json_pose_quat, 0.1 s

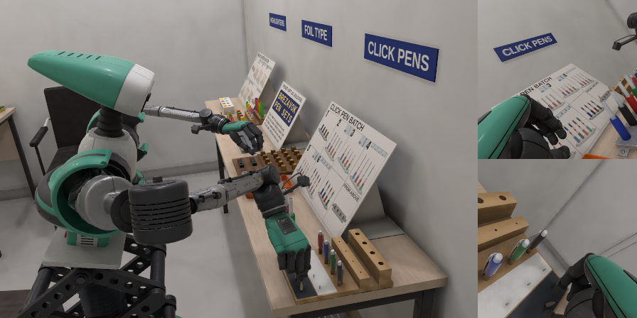R 495 -318 841, -1 -1 -100, 32 -95 0, 11, tips 15 28 124, 15 65 125, 6 44 74, -10 41 66, -21 39 60. L 503 195 939, 44 -52 -74, -56 49 -67, 8, tips 15 -35 125, 21 -58 125, 4 -59 126, -12 -59 122, -28 -61 110. Base. Camera 301 -1034 1446, 11 91 -40, 98 -16 -8
{"right": {"position": [0.495, -0.318, 0.841], "rotation": [0.003, 0.987, 0.162, -0.006], "gripper": 0.011, "thumb": [0.015, 0.028, 0.124], "index": [0.015, 0.065, 0.125], "middle": [0.006, 0.044, 0.074], "ring": [-0.010, 0.041, 0.066], "little": [-0.021, 0.039, 0.060]}, "left": {"position": [0.503, 0.195, 0.939], "rotation": [0.106, -0.370, 0.855, -0.348], "gripper": 0.008, "thumb": [0.015, -0.035, 0.125], "index": [0.021, -0.058, 0.125], "middle": [0.004, -0.059, 0.126], "ring": [-0.012, -0.059, 0.122], "little": [-0.028, -0.061, 0.110]}, "base": [0.000, 0.000, 0.000]}

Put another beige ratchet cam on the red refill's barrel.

{"right": {"position": [0.496, -0.318, 0.837], "rotation": [0.002, 0.987, 0.162, -0.005], "gripper": 0.008, "thumb": [0.015, 0.028, 0.125], "index": [0.015, 0.064, 0.125], "middle": [0.006, 0.043, 0.074], "ring": [-0.010, 0.040, 0.066], "little": [-0.021, 0.039, 0.059]}, "left": {"index": [0.021, -0.058, 0.126]}}
